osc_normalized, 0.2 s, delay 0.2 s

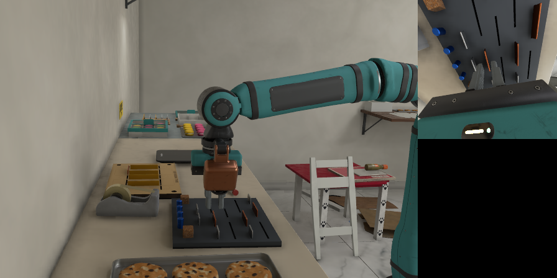R 577 -141 61, 0 0 -100, -94 35 0, 18. Base. Camera 999 682 404, -43 -88 -20, -90 43 3

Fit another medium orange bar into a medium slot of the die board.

[-0.001, -0.003, -0.085, 0.000, 0.000, 0.000, 0.68, 0.000, 0.000, 0.000]
